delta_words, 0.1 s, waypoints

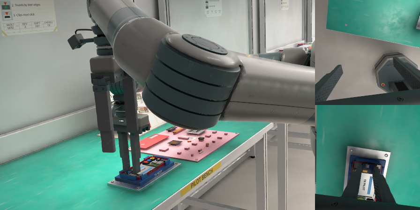R -110 433 1121, 0 100 0, -82 0 57, 27. L -91 230 782, 0 100 0, 27 0 96, 128. Camera 476, -2 22 98, 100 7 0

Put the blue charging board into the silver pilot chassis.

R right 1 away 1 tipaway 0 close 4 L right 0 tipaway 0
